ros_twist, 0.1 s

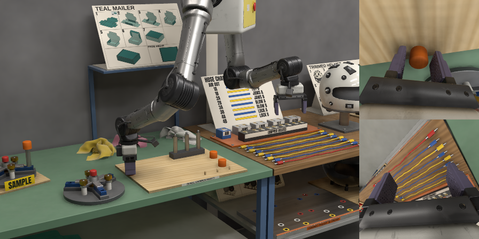R -253 0 222, -4 -4 -100, 96 26 -5, 94. L 304 297 31, 0 0 -100, -42 91 0, 46. Base. Camera -420 1914 672, 30 -92 -25, -95 -30 -2

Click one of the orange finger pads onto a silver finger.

right_twist: {linear: {x: 0.000, y: 0.000, z: 0.000}, angular: {x: 0.00, y: 0.00, z: 0.00}}
right_gripper: {position: 0.094}
left_twist: {linear: {x: 0.000, y: 0.000, z: 0.000}, angular: {x: 0.00, y: 0.00, z: 0.00}}
left_gripper: {position: 0.007}
cmd_vel: {linear: {x: 0.000, y: 0.000}, angular: {z: 0.00}}
